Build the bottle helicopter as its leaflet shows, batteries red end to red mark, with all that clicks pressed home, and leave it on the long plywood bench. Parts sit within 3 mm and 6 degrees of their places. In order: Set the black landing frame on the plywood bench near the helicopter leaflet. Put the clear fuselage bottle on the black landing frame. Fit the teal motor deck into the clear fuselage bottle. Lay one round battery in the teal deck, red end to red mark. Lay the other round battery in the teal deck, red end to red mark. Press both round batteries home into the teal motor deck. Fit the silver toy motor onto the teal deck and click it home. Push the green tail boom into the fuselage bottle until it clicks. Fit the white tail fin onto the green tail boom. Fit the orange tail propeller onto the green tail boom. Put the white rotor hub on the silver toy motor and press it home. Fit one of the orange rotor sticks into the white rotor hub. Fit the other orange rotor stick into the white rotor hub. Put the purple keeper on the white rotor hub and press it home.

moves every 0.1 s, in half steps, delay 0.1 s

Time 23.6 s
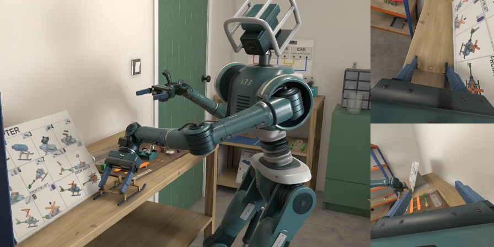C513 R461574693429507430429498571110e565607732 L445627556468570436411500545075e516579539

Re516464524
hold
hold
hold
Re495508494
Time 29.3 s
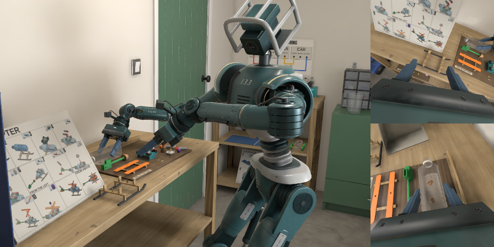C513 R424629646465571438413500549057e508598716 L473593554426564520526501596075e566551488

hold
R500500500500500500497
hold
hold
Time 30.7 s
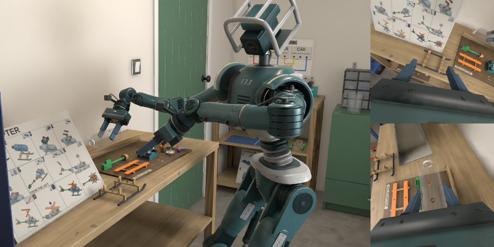C513 R425608644465571438413500549051e504592717 L473593554426564520526501596075e566551488

R529468406
R532488397498498499500
R532494395
R535496394500498500500e476516436
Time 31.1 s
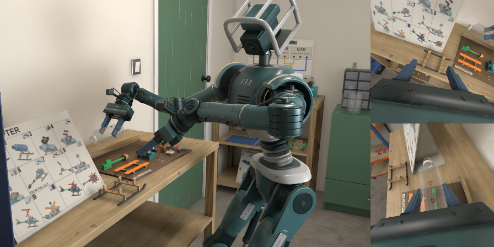C513 R431602624466571438412500548051e498592709 L473593553426564520526501596075e566551488

R535494394500498500500
R533496393500496500500
R532496395
R534496396
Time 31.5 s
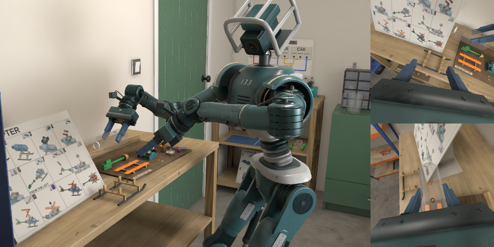C513 R438601601467571437411500546051e493594694 L473593554426564520526501596075e566551488

R534496396
R532496395500498500500
R532500397
R528518408497498501500
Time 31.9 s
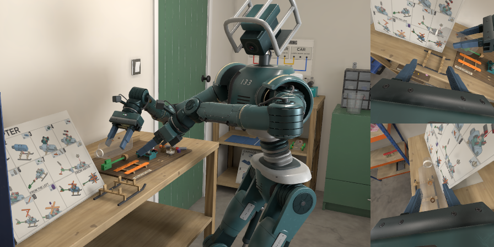C513 R446600578468571437411500545051e489593677 L473593554426564520526501596075e566551488

R525540426
R514562456500498500500
R505572483
R501562498
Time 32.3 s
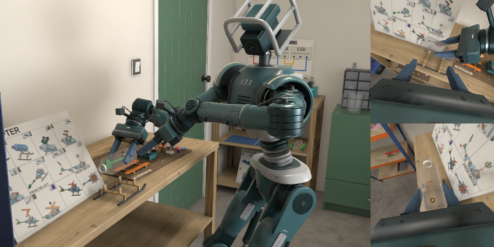C513 R450610564469571437410500544051e491595666 L473593553426564520526501596075e566551488

R499542502
R499520502
hold
hold
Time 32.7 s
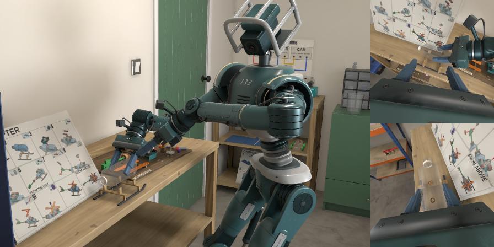C513 R450617564469571437410500544051e493599667 L473593554426564520526501596075e566551488

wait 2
R499500497501500498500
R499502496501500496500
R501506496
R501510498
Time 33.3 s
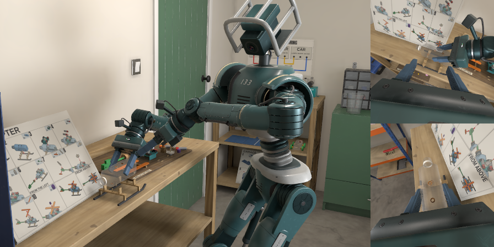C513 R450618564470571437410501544051e493599666 L473593553426564520526501596075e566551488

R500518500e509512497
R502522501
R502524501
R500522500
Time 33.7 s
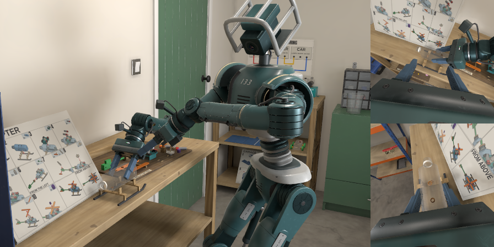C513 R450621564470572437410501544051e495601666 L473593553426564520526501596075e566551488

R500512500
hold
hold
R500500500
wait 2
R500500500500500500512
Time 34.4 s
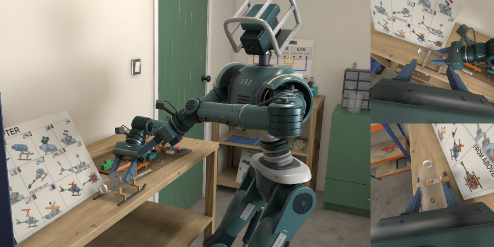C513 R450624564470572437410501544051e496602666 L473593554426564520526501596075e566551488

hold
hold
hold
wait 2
R500484500
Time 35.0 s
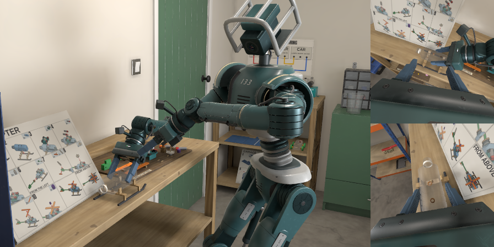C513 R450624564470572437410501544063e496602666 L473593554426564520526501596075e566551488

R500466500
R500448500
R500438500
R500432500
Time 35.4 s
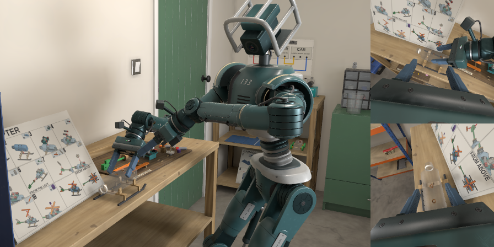C513 R450617564470571437410501544063e494599665 L473593554426564520526501596075e566551488

R500432500
R500446500
R501464498
R500482500
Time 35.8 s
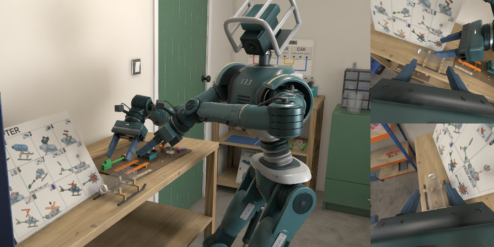C513 R450604564470572437410501544063e490593664 L473593554426564520526501596075e566551488

hold
hold
hold
hold
R497504510499500497500
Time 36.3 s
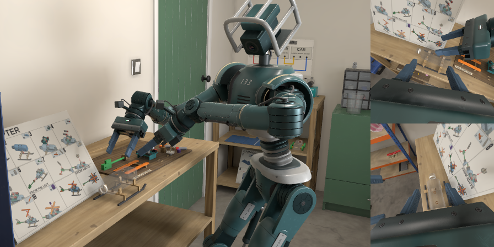C513 R450601564470572437410501544063e490592663 L473593554426564520526501596075e566551488

R490508524497500495500
R485514541496502492500
R482518559495504490500e510522543
R479522575494504486500e514526557
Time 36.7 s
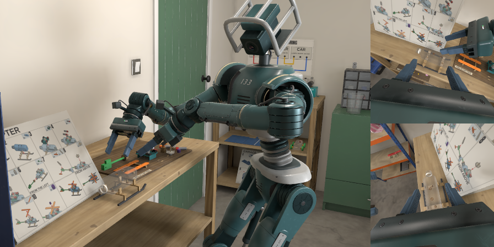C513 R448603570472571436411506545063e490594668 L473593553426564520526501596075e566551488

R475522593492502485500e518526570
R476522610490504486500e524526585
R481518624489506488500e532524594
R484512633490506491500e540518602
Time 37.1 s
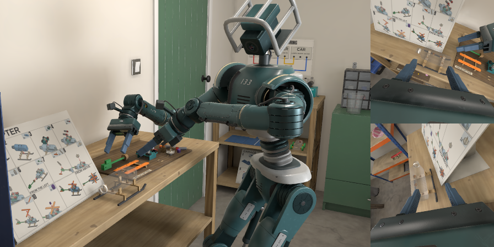C513 R443608592478569432414518547063e494600683 L473593553426564520527501596075e566551488

R490506641492504493500e545508606
R498498648492502498500e552498610
R506486649493502502500
R517474641496502505500
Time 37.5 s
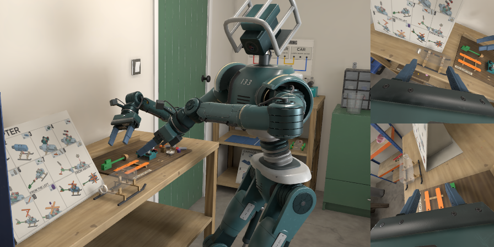C513 R441608623478565428416524548063e504602706 L473593554426564520527501596075e566551488

R527464630500498506500
R535456616503494509500
R541450598505492512500e556440582
R545446579507488513500e553432573
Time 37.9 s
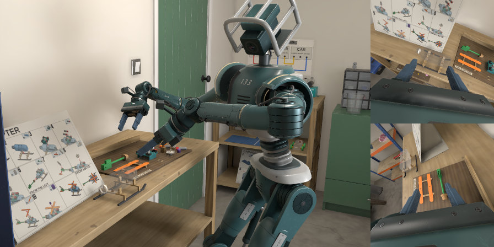C513 R447600650475564427414519547063e517594728 L473593554426564520527501596075e566551488

R549444559509486511500e544428560
R548446540512484510500e537426549
R546452527512484510500e531432537
R543458516510484509500e525438527
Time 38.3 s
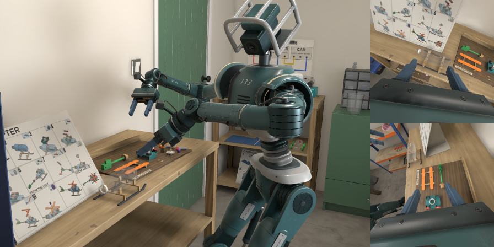C513 R457588662476567429408508538063e527579741 L473593553426564520526501596075e566551488

R540466506508484507500e521446521
R534474500507486504500e514452515
R526480498506488502500e508466509
R517486499504492501500e501476503
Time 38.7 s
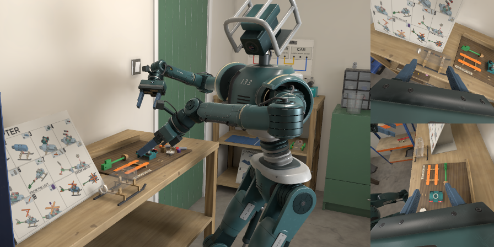C513 R465581663480570431404501528063e531567746 L473593553426564520526501596075e566551488

R508494500502496501500
hold
R500500500
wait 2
R500516500500500500477
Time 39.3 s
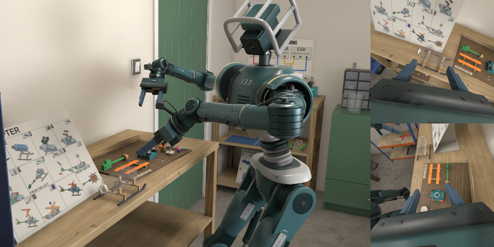C513 R467580663482571431403500526063e532564747 L473593554426564520526501596075e566551488

R500536500
R500558500
R500574500
R500588500
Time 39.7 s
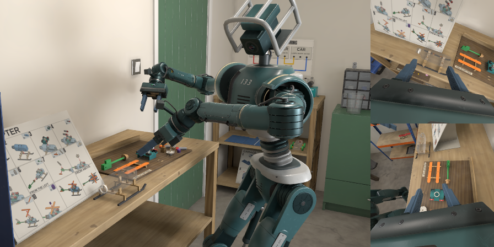C513 R467587663482571431403500526045e533570746 L473593554426564520526501596075e566551488

R500594500
R500588500
R498576499
R500556500
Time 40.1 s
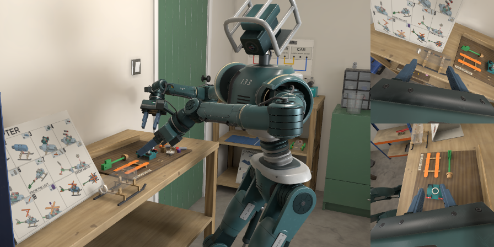C513 R467606663482570431403500526040e537581744 L473593554426564520526501596075e566551488

R500536500
R500516500
hold
R500500500
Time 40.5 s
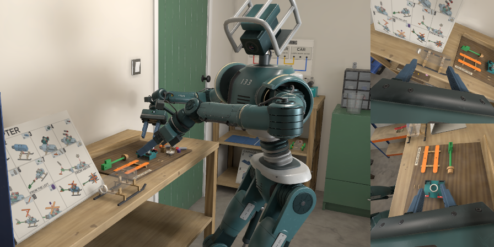C513 R467615663482570431403500526040e538585743 L473593554426564520526501596075e566551488

hold
hold
R497510491
R495520482
R491528474
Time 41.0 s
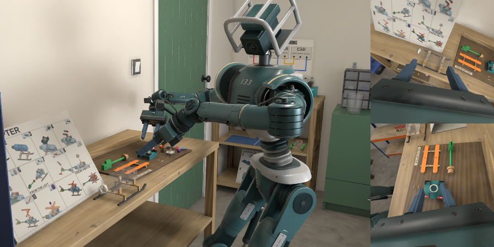C513 R467616662482571432403500526040e538585743 L473593554426564520526501596075e566551488

R491534474
R493534481
R497530491
R499526496
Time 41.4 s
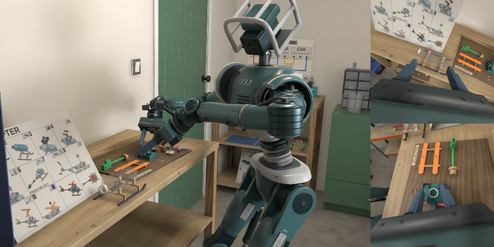C513 R465623657482571432403500526040e535590740 L473593553426564520526501596075e566551488

R501524498502500501500
R500514500
hold
hold
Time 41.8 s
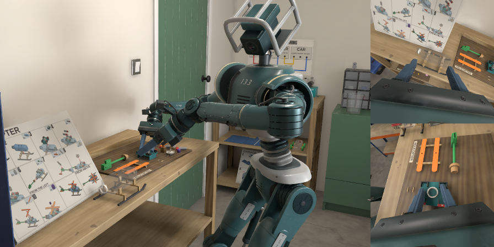C513 R465627657482571432403500526040e535592739 L473593554426564520526501596075e566551488

R500500500500500500494
hold
R500500500500500500494
R500500500500500500494
hold
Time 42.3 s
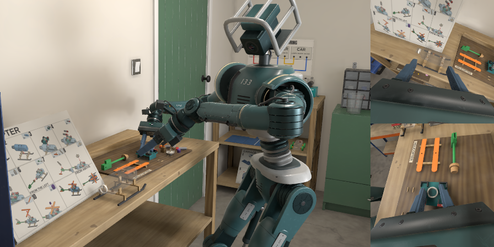C513 R465627657482571432403500526029e535592739 L473593554426564520526501596075e566551488

R500500500500500500494
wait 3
R500500500500500500494
hold
hold
R500482500
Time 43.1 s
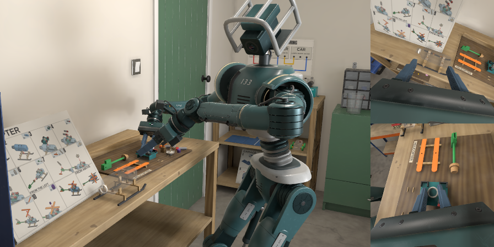C513 R465627657482571432403500526026e535592739 L473593554426564520526501596075e566551488

R500460500
R501434496
R498420487
R493430456
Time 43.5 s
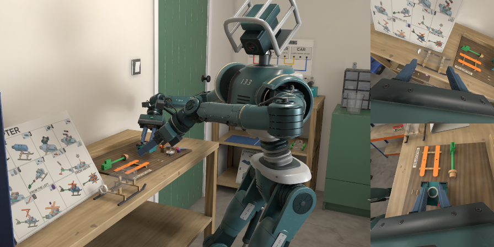C513 R465617656482571432403500526026e534589740 L473593554426564520526501596075e566551488

R488450423
R485472401498498499500
R483488394498496499500
R482494390
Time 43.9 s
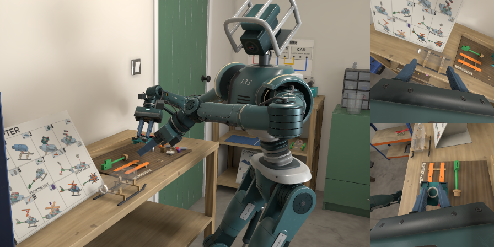C513 R462608639483571432403500525026e521592732 L473593553426564520526501596075e566551488

R482494390500498500500
R481494392500498500500
R481494392500498500500
R483494392
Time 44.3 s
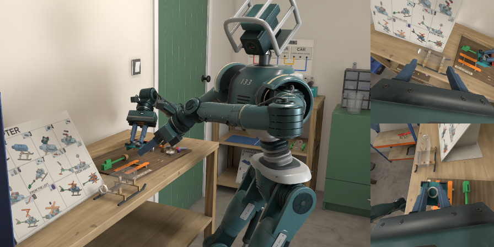C513 R459607615485571432403501522026e506599712 L473593553426564520526501596075e566551488

R483496392500498500500
R481496392
R481494394498498499500
R481494394498498499500
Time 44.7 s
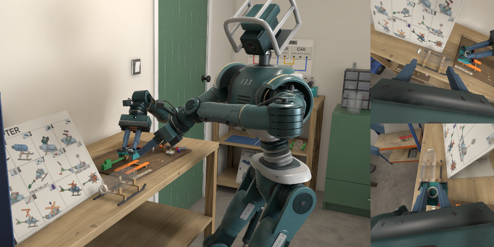C513 R455605591486572432402501521026e495599691 L473593554426564520526501596075e566551488

R483496394e482486402
R484496403499498502500e489484409
R486500418
R489510448498498499500
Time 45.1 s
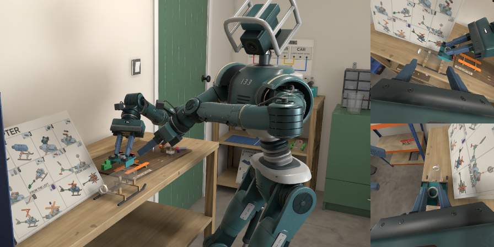C513 R452605569488572432402501519026e491596670 L473593553426564520526501596075e566551488

R493520477
R497516495
hold
hold
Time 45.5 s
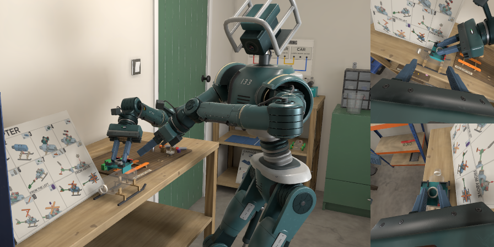C513 R451607564489571431402502518026e491595664 L473593554426564520526501596075e566551488

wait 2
R500502500499502502500
R502502501501502504500
R502506501501502504500
R502510501
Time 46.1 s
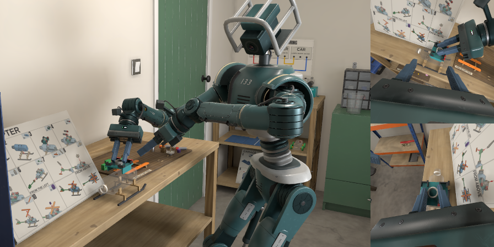C513 R451608564487571431402500519026e491595664 L473593553426564520526501596075e566551488

R500518500
R500522500
R500524500
R500522500
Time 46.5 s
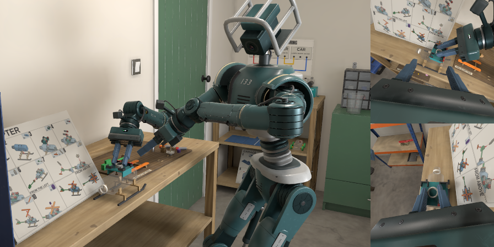C513 R451611565486571431402499520026e492597665 L473593553426564520526501596075e566551488

hold
R500504500
hold
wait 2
R500500500500500500510
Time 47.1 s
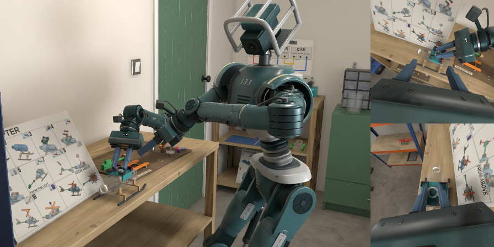C513 R451614565486571431402499520026e493598665 L473593553426564520526501596075e566551488

R500500500500500500509
hold
hold
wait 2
R500484500
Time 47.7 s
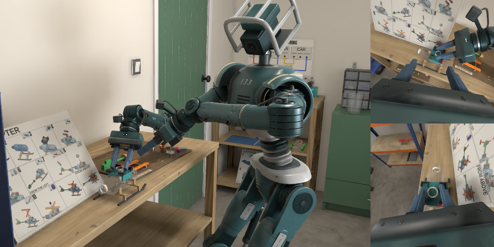C513 R451614565486571431402499520035e493598665 L473593554426564520526501596075e566551488

R501468504
R504458526500506500500
R507456550500512500500 L499500502
R510458574500518500500 L495496515501492498500
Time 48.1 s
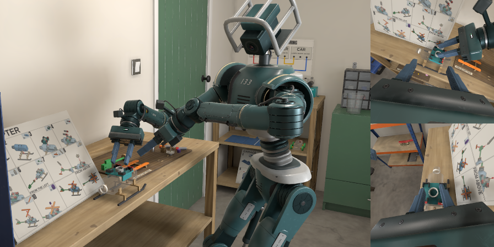C513 R451608567485571431402499521035e492596667 L473593553426564520526501596075e566551488

R513458588498520499500 L488492532501484498500
R511460591498522499500e508508568 L480486552499474496500
R511460591501522498500e510504564 L474482563500466494500
R513460592501522498500 L473480567499462496500
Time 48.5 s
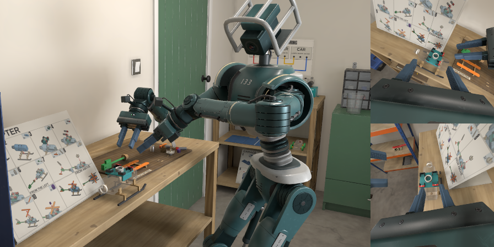C513 R454599584474571434406499535035e492597681 L470591560425565511515500599075e555550492

R513460594500522500500 L476482564499464496500
R513460594500522500500 L482484551501472498500
R513458594501522498500 L490490532501480498500
R513460592501522498500 L496496513e477490526
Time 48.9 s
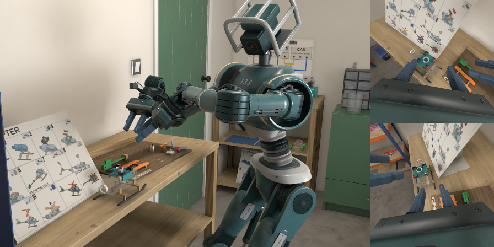C513 R456590605464570439414499550035e495596695 L465587573426567492490500600075e534546507

R514460590500522500500 L499498504e496490505
R513464581500520500500 L500500500
R510470570501516498500
R505478552501512498500
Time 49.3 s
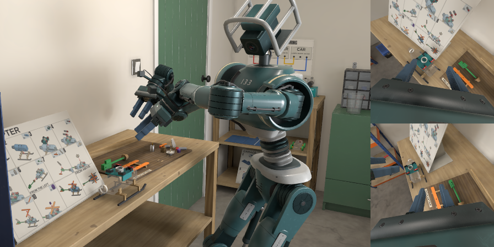C513 R459582624455570445423500564035e498592708 L464586575427567489486500599075e531545510

R503486532500508500500
R502494515500504500500
hold
hold
